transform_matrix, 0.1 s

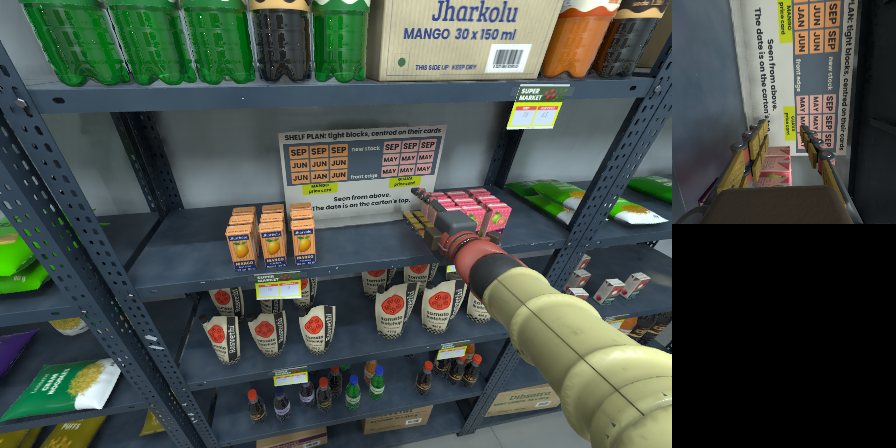R 590 -112 91, 100 2 -6, 6 -1 100, 51. Base. Head -10 32. Camera 61 175 397, 83 -15 -53, -17 -98 0
matrix: -0.023 0.060 0.998 0.590 1.000 -0.008 0.023 -0.112 0.010 0.998 -0.060 0.091; gripper: 0.051
base: 0.000 0.000 0.000
head: -0.174 0.559

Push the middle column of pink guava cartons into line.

matrix: -0.039 0.044 0.998 0.584 0.999 -0.009 0.039 -0.107 0.010 0.999 -0.043 0.136; gripper: 0.090
head: -0.176 0.561
